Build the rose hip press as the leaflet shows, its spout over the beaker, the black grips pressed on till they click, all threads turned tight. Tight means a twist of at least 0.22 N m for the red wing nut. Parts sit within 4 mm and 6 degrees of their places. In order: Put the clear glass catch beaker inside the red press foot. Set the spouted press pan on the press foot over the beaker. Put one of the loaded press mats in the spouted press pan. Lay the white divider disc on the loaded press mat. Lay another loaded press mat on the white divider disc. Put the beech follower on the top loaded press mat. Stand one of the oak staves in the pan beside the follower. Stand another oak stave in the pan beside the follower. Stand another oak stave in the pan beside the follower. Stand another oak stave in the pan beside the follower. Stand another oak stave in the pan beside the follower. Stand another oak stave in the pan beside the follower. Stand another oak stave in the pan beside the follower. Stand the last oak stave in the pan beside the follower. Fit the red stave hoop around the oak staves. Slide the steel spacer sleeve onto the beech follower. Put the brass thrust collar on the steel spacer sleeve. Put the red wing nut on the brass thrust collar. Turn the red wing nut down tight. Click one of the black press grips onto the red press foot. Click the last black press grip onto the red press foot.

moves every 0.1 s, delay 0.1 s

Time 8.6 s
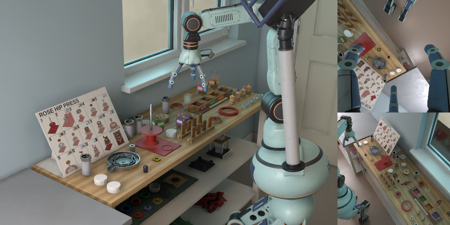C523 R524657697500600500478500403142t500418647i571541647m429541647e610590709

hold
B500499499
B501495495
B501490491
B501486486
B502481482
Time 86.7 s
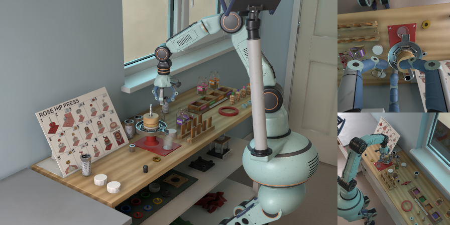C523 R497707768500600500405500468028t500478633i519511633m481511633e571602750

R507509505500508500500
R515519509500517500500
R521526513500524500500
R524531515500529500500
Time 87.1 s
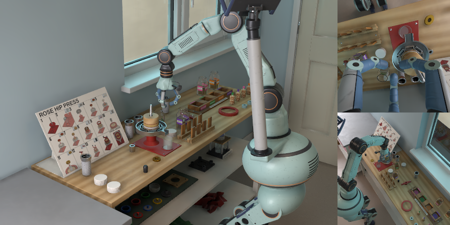C523 R501712771500600500401500485028t500478633i519511633m481511633e571602751

R526534516500532500500
R527534517501532500500
R527532517501530500500
R524530515500528500500
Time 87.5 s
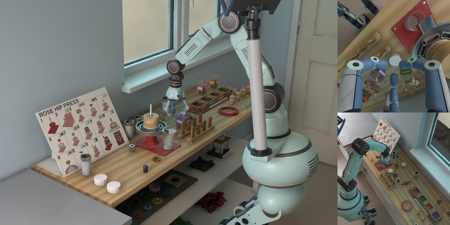C523 R513727778500600500405500532028t500478633i519511633m481511633e571603754

R519524511500522500500
R513517508501516500500
R507508504501508500500
R502502501500502500500
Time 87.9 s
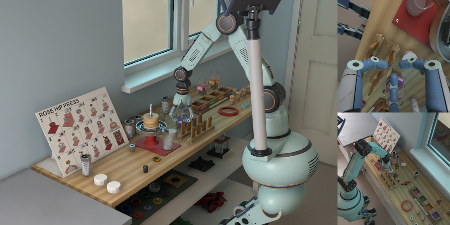C523 R520737783500600500420500559028t500478633i519511633m481511633e569606759

hold
hold
R501509503
R501517504
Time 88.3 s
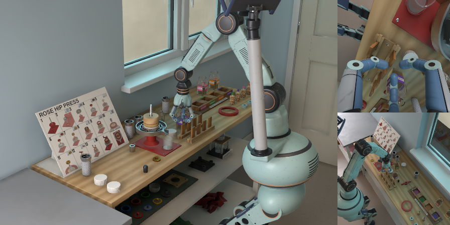C523 R520737783500600500420500560028t500478633i519511633m481511633e569606759

R500518503
R500514501
R500508500
hold
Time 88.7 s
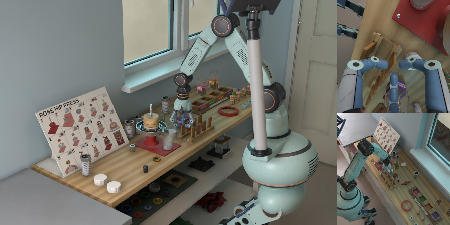C523 R521744784500600500420500560028t500478633i519511633m481511633e565609762

R500500500
hold
Rt500504500i495497500m504497500
hold
Rt500504500i495497500m504497500
Rt500504500i495497499m505497500
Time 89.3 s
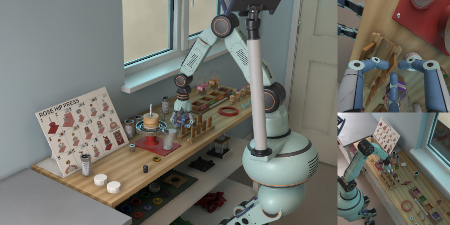C523 R521744784500600500420500560024t500480633i517510633m483510633e565610762

Rt500504500i495497500m505498500
Rt500504500i495497500m505497500
Rt500502500i495498500m505497500
Rt500501499i498499499m501499499
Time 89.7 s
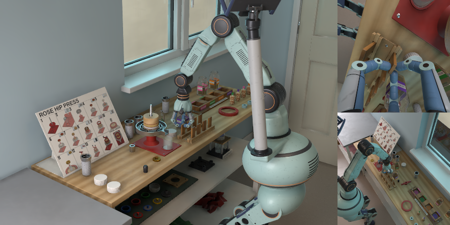C523 R521744784500600500420500560011t500485633i511506633m489507633e565610762

Rt500503497i497498496m503498496
Rt500505496i495496495m505496495
R500498500i495495495
R500487500t500506497
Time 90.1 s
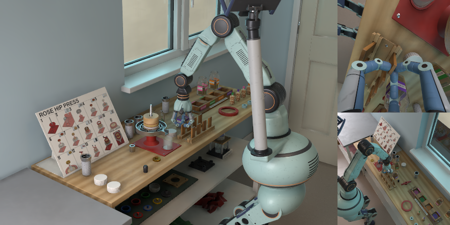C523 R521744784500600500420500560007t500485632i508506632m491506631e565610762

R500474500500502500500i495496496m504496496
R498459498500507499500
R495448497501513499500t500505497
R488444493501518499500
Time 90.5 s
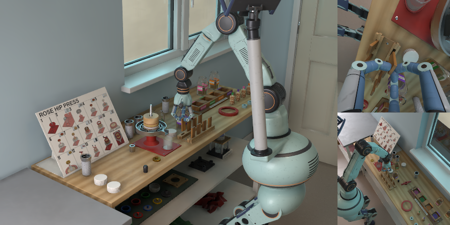C523 R520733784500600500423500564005t500486632i506506631m493506630e571605758

R481444488501523499500
R472449483501528499500
R464453479502531500500
R459459476502533500500
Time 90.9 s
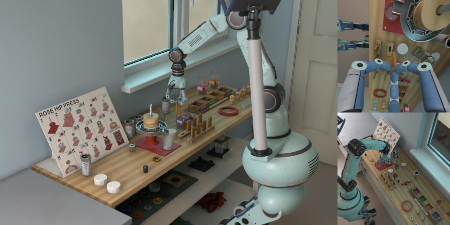C523 R512709779501600502449499586005t500486632i506506631m493506630e579599751

R457464474502535500500
R455466474502536500500
R454469473503536500500
R453483472503537501500
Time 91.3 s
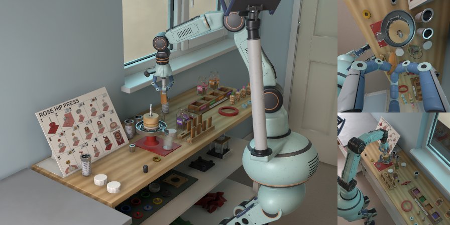C523 R496694769503600504491496600005t500486632i506506631m493506630e572601748

R455502473503536501500
R468530482502529501500
R483552491502521501500
R494559497502515501500
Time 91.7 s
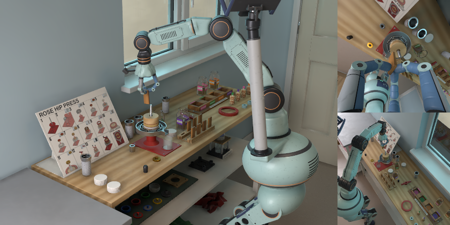C523 R477690758506600506544492590005t500486632i506506631m493506630e557610745

R499556499501510501500
R501546500500505501500
R501534500
R500517500500500501500
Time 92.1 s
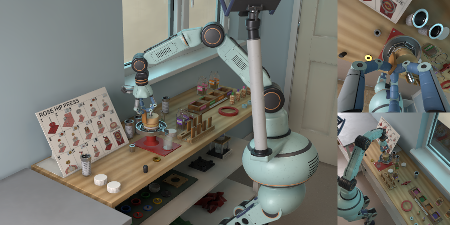C523 R475716756507600507562490578005t500486632i506506631m493506630e549617746

hold
Ri497495496m503496497
hold
R500500501
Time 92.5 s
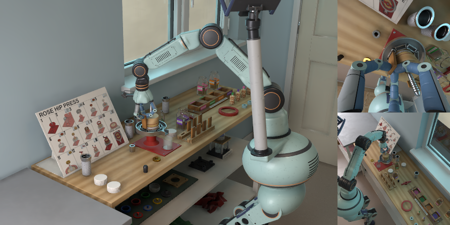C523 R475721756506600507562491578005t500486632i506506631m493506630e548618746

R501502501500497500500
R502504500501495501500
R502504500
R501503500
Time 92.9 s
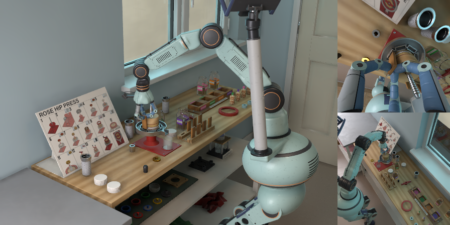C523 R475722756505600508558491581005t500486632i506506631m493506630e549618746

R500503500
R500503500
R500502500
hold
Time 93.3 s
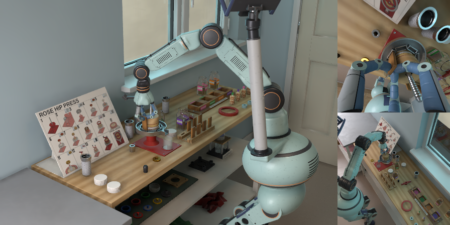C523 R475723756505600508558491581005t500486632i506506631m493506630e549618746

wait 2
Rt500503499i498497499m502498499
Rt500501500i499500500m501500500
Rt500498500i502501500m498501500
Rt500496500i504502500m496502500
Rt500491500i511506500m491504500
Rt500491500i512505501m490504501
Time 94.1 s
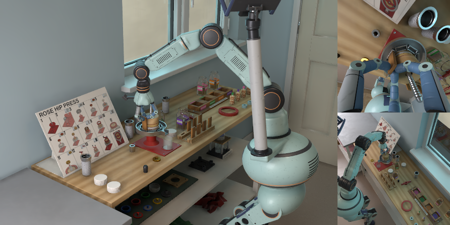C523 R475723756505600508558491581011t500483632i508507631m490507631e548618746

Rt500496500i509503501
Rm496502501
Rt500502500i503500501m497501501
Rm498501501
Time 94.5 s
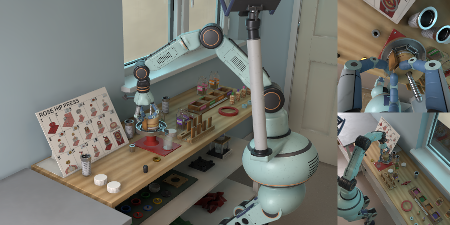C523 R475723756505600508558491581027t500477632i518511632m482511631e548618746

R500492500500498500500i502500501m498501502
R501478500500496500500
R506464502499491499500i500500501m500500501
R515454505499483499500
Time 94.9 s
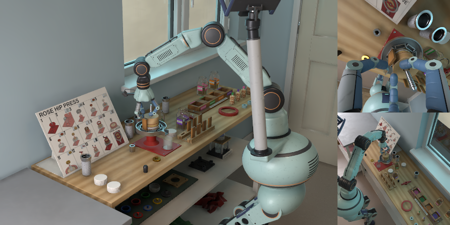C523 R476717756504600508554491583029t500478632i520511633m480512633e550617745

R529464509499474499500i499500500m501499499
R545489514498467498500
R553511516498464498500
R552524516498464498500
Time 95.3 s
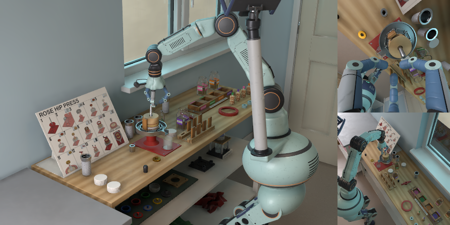C523 R491706761502600508515492599028t500478632i519511633m481511632e564605746

R551530516498464498500
R551532516497464498500
R550532516497464498500
R549534516497465499500
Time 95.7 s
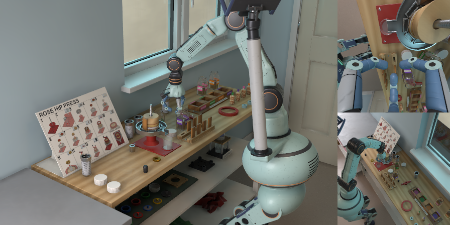C523 R514719769500600505461496592028t500478632i519511633m481511632e576600749

R543538514497467499500
R536542511497470499500
R523540507498479499500
R510533504499489500500
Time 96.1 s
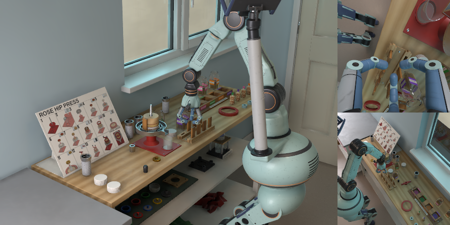C523 R531737774500600500424500565028t500478632i519511633m481511632e576601754

R503522501
R501510500500499500500
hold
hold
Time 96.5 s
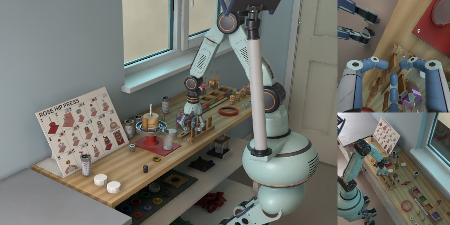C523 R533745775500600500420500560028t500478632i519511633m481511632e570605758

hold
hold
Rt500505500i495497500m504498500
hold
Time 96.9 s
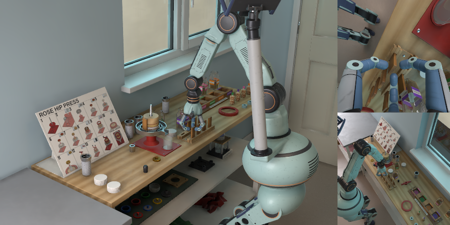C523 R533744775500600500420500560028t500478632i519511633m481511632e570605758

Rm504498500
Rt500503500i495497499m504498500
Rt500503500i495497499m504497500
Rt500503500i496497500m504497500
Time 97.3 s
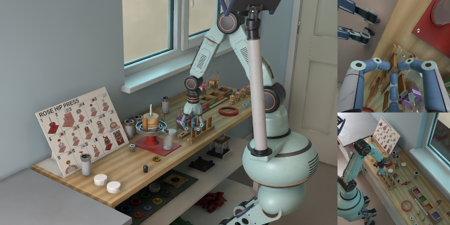C523 R533744775500600500420500560016t500484632i513508633m486508632e570605758

Rt500504500i496498500m504497500
Rt500499500i499500500m501500500
Rt500501499i498498498m502498498
Rt500503497i496496496m504497496
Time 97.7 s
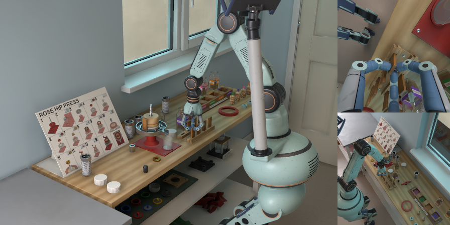C523 R533744775500600500420500560011t500485633i510506633m489507633e570605758

Rt500506496i495496495m506496495
Rm504497497
R500493500t500506497i496496497m503497498
R499481500m501496499
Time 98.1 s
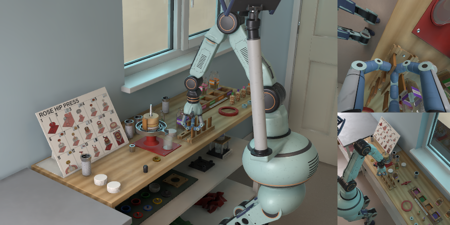C523 R533744775500600500420500560006t500486632i507506630m492506630e570605758

R492469498500509500500i497495498
R480461496501523499500
R470458495501533498500i496496497m504497497
R464460494500537498500
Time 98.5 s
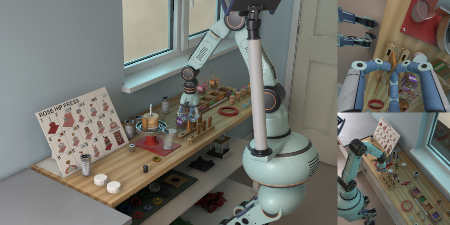C523 R527730774501600501436500577006t500486632i507506631m492506631e577600753

R461462493500538499500
R461464493501538499500
R461464494502539499500
R461465494502539499500
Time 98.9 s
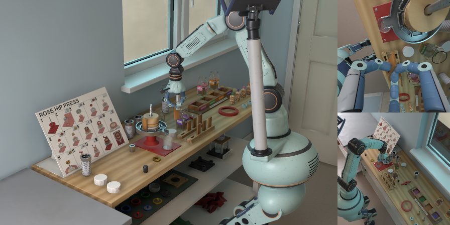C523 R510713771503600501488500599005t500486632i506506631m493506630e577599750

R461465493502539499500
R461465493502539499500
R460465493502539499500
R461467493502539499500m502496498
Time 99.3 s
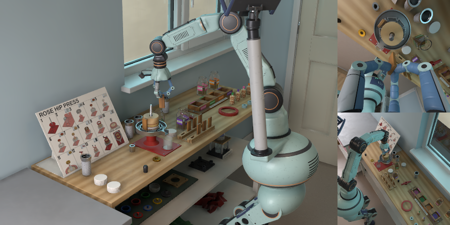C523 R492697767506600501546496589005t500486632i506506631m493506630e570603749

R460475493503539500500
R459488493503538500500
R465512495503535499500
R477540497503531499500
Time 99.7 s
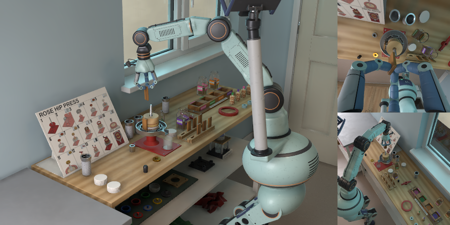C523 R475688764508600501587493548005t500486632i506506631m493506630e557611749

R488557499502525500500
R497560500502519501500
R500551500502512501500
R500539500
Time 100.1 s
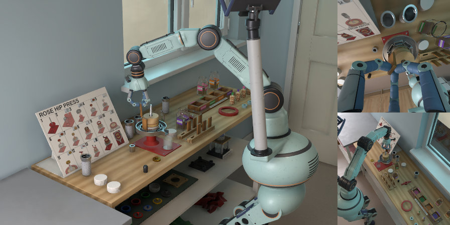C523 R471712763509600501598491515005t500486632i506506631m493506630e547621750

R500524500500501500500
R501510500
hold
hold
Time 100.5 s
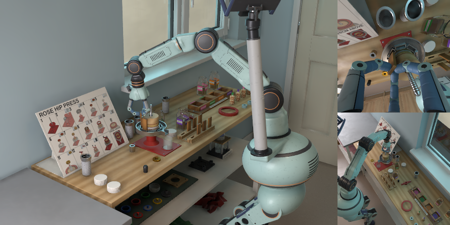C523 R471721763510600501599490513005t500486632i506506631m493506630e544624750

hold
R500502501501500501500
R500503501503500501500
R500503500
R500503500
